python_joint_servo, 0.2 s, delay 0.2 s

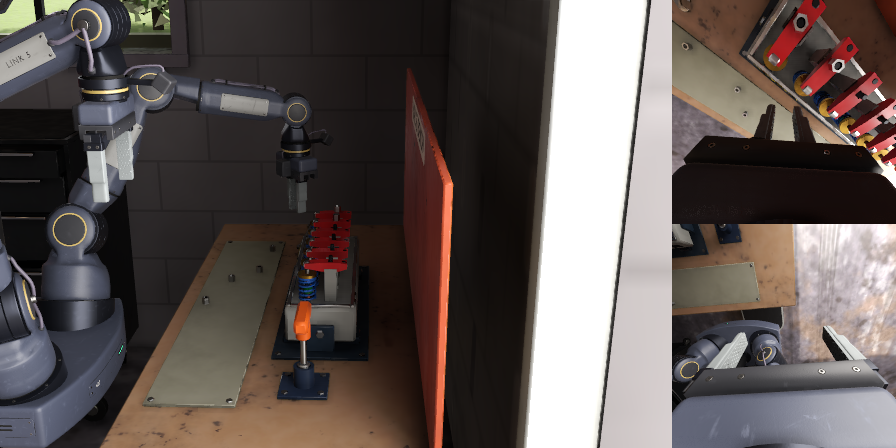R joints -114 15 -118 71 -8 114 -7, 309 -275 437, 0 0 -100, 0 -100 0, 110. L joints 6 27 -9 69 -16 80 24, 515 380 202, 0 0 -100, 58 -82 0, 25. Torso joints 587. Base. Camera 672 -1367 738, -4 95 -32, 100 4 -1
right.servo_j([-1.992, 0.260, -2.053, 1.245, -0.132, 1.992, -0.128])
right.gripper.move(0.110)
left.servo_j([0.097, 0.464, -0.155, 1.204, -0.276, 1.399, 0.421])
left.gripper.move(0.025)
torso.move(0.587)
base.move(0.000, 0.000, 0.000)

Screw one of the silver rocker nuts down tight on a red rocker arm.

left.servo_j([0.171, 0.374, -0.292, 1.459, -0.229, 1.181, 0.800])
